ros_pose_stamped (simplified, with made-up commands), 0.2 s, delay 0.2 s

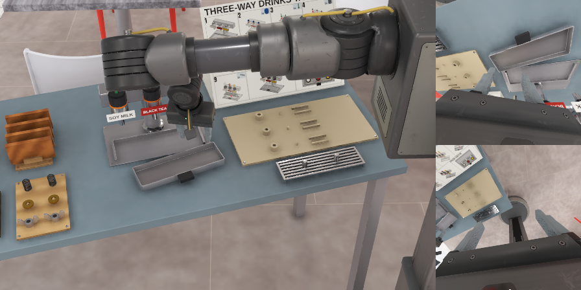R 456 -7 447, 0 0 -100, 0 -100 0, 110. L 313 553 126, 28 -5 -96, 18 98 0, 56. Base. Camera -840 465 1131, 74 2 -67, 0 -100 -3
right_pose: {position: {x: 0.4564, y: -0.0068, z: 0.4473}, orientation: {x: 1.000, y: 0.000, z: 0.000, w: 0.000}}
right_gripper: {position: 0.1100}
left_pose: {position: {x: 0.3130, y: 0.5533, z: 0.1265}, orientation: {x: 0.089, y: 0.985, z: -0.014, w: 0.145}}
left_gripper: {position: 0.0564}
base: {forward: 0.0000, left: 0.0000, turn_left: 0.000}

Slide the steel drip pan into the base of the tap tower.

right_pose: {position: {x: 0.4568, y: -0.0070, z: 0.4475}, orientation: {x: 1.000, y: 0.000, z: 0.000, w: 0.000}}
left_pose: {position: {x: 0.2955, y: 0.5671, z: 0.0937}, orientation: {x: -0.049, y: 0.980, z: 0.010, w: 0.192}}
left_gripper: {position: 0.0604}
base: {forward: 0.0001, left: 0.0000, turn_left: 0.000}
